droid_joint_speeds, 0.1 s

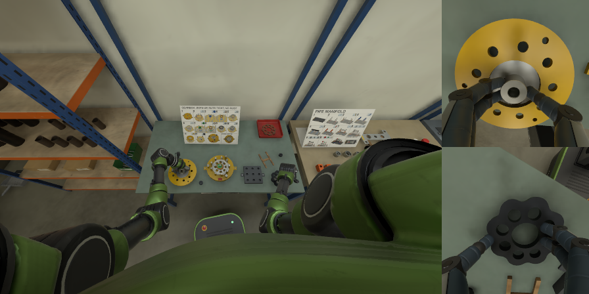R joints 41 -6 79 -27 -40 -136, 341 -488 839, -1 2 -100, -36 93 2, 71, tips 0 -42 144, 12 46 146, -12 46 146. L joints 4 10 66 38 -88 71, 497 180 876, 0 0 -100, -17 -98 0, 30, tips 0 23 145, 12 -24 146, -12 -23 146. Torso joints 838. Base. Head -11 60. Camera 100 -14 1827, 49 -9 -87, -19 -98 0

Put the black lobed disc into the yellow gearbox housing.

[-0.30, -0.17, 0.53, -0.07, -0.49, 0.20, 0.55, 0.000, 0.000, 0.000, 0.000, 0.000, 0.000, 0.000, 0.000, 0.000, 0.00, 0.00, 0.00, 0.00, 0.00, 0.00, 0.88, 0.000, 0.000, 0.000, 0.000, 0.000, 0.000, 0.000, 0.000, 0.000, 0.001, 0.000, 0.000, 0.00, 0.00, 0.00]
